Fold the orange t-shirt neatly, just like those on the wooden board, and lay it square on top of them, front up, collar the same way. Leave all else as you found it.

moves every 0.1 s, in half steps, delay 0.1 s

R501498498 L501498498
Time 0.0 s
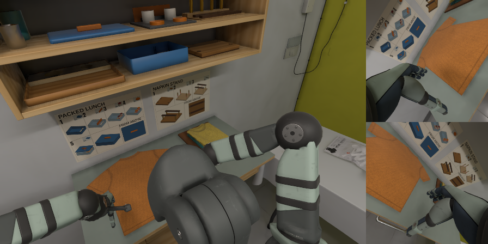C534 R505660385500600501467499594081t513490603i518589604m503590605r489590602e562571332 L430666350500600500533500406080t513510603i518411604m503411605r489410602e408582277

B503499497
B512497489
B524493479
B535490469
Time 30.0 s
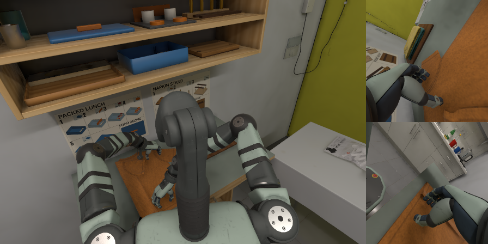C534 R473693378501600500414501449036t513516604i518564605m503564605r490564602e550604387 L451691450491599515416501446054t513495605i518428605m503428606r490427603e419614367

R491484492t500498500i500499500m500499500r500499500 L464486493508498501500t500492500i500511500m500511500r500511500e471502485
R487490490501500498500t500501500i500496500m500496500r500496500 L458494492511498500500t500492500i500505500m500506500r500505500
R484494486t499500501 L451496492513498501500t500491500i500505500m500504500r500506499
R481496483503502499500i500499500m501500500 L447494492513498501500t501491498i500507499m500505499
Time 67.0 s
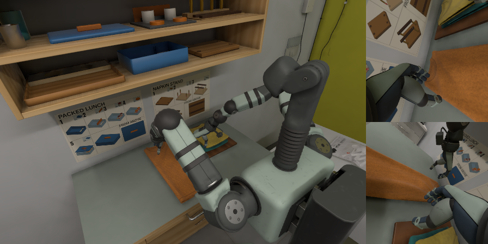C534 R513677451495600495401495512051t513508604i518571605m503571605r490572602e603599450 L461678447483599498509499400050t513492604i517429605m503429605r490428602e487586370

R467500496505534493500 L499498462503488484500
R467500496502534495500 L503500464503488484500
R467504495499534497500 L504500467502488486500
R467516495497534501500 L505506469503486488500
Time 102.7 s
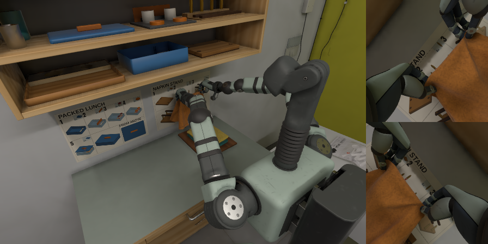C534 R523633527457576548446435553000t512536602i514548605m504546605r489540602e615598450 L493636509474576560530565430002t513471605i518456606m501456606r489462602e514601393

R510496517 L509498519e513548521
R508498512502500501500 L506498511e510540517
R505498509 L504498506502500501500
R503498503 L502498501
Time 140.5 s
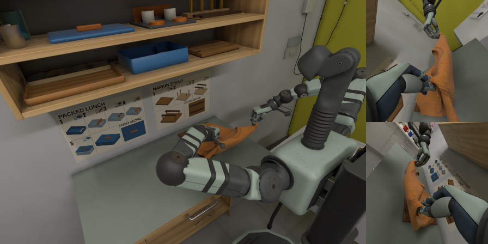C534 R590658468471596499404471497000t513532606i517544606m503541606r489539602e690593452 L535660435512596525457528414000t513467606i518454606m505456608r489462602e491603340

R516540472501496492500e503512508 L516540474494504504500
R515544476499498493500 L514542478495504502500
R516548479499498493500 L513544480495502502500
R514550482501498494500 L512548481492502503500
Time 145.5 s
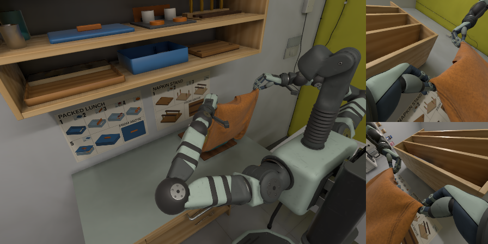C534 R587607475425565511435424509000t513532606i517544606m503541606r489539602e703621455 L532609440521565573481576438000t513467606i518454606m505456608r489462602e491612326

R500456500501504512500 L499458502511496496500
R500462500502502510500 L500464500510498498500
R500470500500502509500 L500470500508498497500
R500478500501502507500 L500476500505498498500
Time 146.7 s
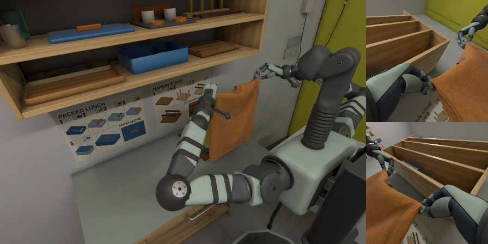C534 R586595476419556515445417509000t513532606i517544606m503541606r489539602e701618455 L531598441521556580486583446000t513467606i518454606m505456608r489462602e492610326

hold
hold
hold
hold
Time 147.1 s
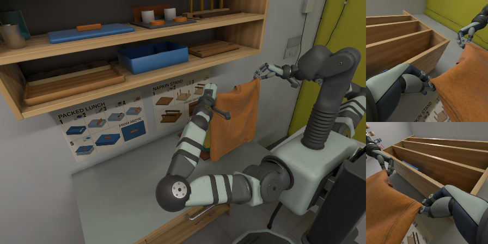C534 R586595476419556515445417509000t513532606i517544606m503541606r489539602e701618455 L531598441521556580486583446000t513467606i518454606m505456608r489462602e492610326

hold
hold
hold
hold
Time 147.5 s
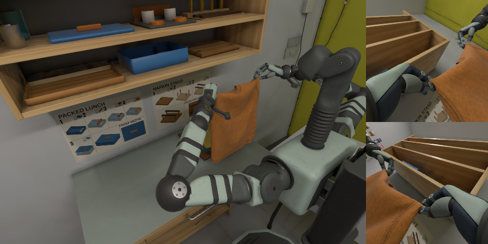C534 R586595476419556515445417510000t513532606i517544606m503541606r489539602e702618455 L531598441521556580486583446000t513467606i518454606m505456608r489462602e492610326

hold
hold
hold
hold
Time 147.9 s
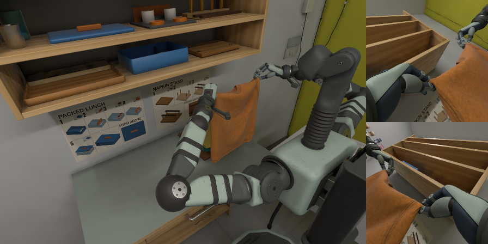C534 R586595476419556515445417510000t513532606i517544606m503541606r489539602e702618455 L531598441521556580486583446000t513467606i518454606m505456608r489462602e492610326

hold
hold
hold
hold
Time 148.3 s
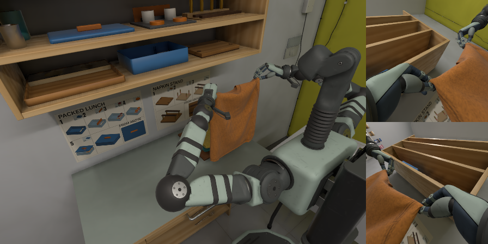C534 R586595476419556515445417510000t513532606i517544606m503541606r489539602e702618455 L531598441521556580486583446000t513467606i518454606m505456608r489462602e492610326

hold
hold
hold
hold
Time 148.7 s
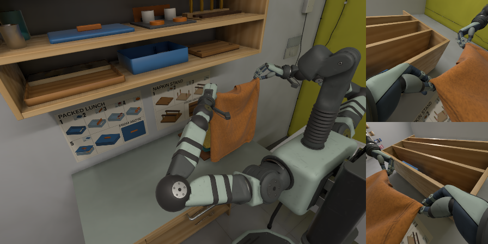C534 R586595476419556515445417509000t513532606i517544606m503541606r489539602e701618455 L531598441521556580486583446000t513467606i518454606m505456608r489462602e492610326

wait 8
B500503500
B500511500
B500520500
B500529500
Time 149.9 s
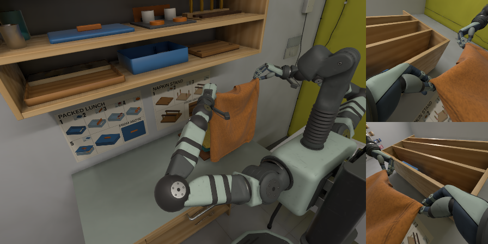C534 R584595475418556514445417510000t513532606i517544606m503541606r489539602e700618454 L530598440520557580485582445000t513467606i518454606m505456608r489462602e490610325

B500537500
B500544500
B500550500
B501556500
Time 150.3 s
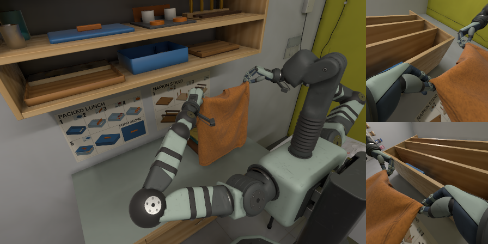C534 R569595465419556515445417509000t513532606i517544606m503541606r489539602e686617445 L514598430521556580486583446000t513467606i518454606m505456608r489462602e477610316

B501560500
B500563500
B500565500
B500566500
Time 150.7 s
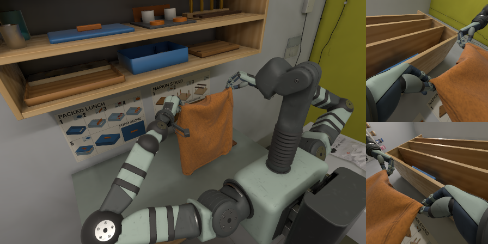C534 R545595450419556515445417510000t513532606i517544606m503541606r489539602e664618431 L491598416521556580486583445000t513467606i518454606m505456608r489462602e454610302

B500565500
B500563500
B501561500
B501557500
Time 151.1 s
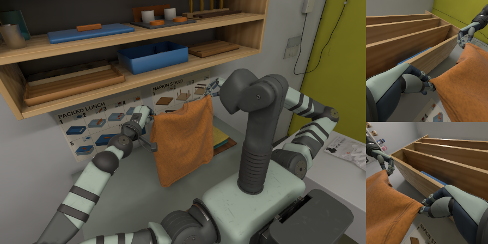C534 R521595435419556515445417509000t513532606i517544606m503541606r489539602e640618416 L466598400521556580486583446000t513467606i518454606m505456608r489462602e430610286

B500551500
B500546500
B500538500
B500530500
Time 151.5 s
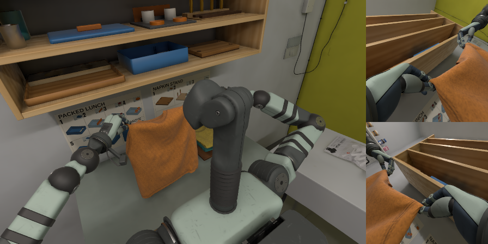C534 R502595422419556515444417509000t513532606i517544606m503541606r489539602e620618403 L447598387521556580486583446000t513467606i518454606m505456608r489462602e410610274

B500522500
L507498503500500500500 B500514500
hold
hold
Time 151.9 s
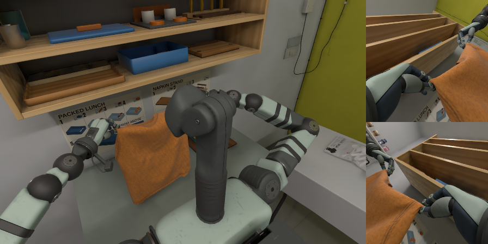C534 R495595418419556515445417509000t513532606i517544606m503541606r489539602e611618397 L440598383521556580486583446000t513467606i518454606m505456608r489462602e401610269

hold
hold
hold
hold
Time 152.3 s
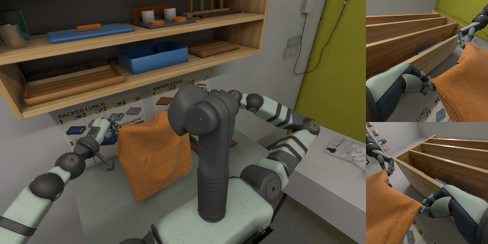C534 R496595419418556515445417510000t513532606i517544606m503541606r489539602e611618397 L441598384521556580486583446000t513467606i518454606m505456608r489462602e401610268

hold
hold
hold
hold
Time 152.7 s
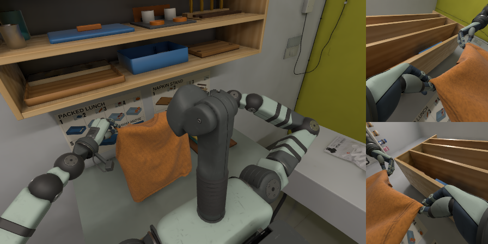C534 R495595418419556515445417509000t513532606i517544606m503541606r489539602e611618397 L441598384521556580486583446000t513467606i518454606m505456608r489462602e401610268

hold
hold
hold
hold
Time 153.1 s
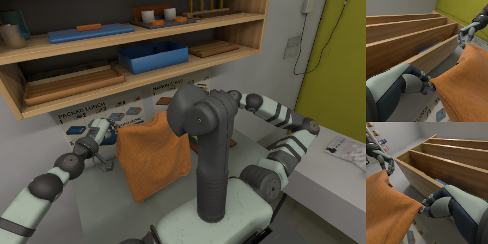C534 R495595418419556515445417510000t513532606i517544606m503541606r489539602e611618397 L441598384521556580486583446000t513467606i518454606m505456608r489462602e401610268

hold
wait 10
R499500502501500503500 L499500502503500499500
R496500505502502505500 L496500505505498498500
R494500508500502509500 L492500508507498499500
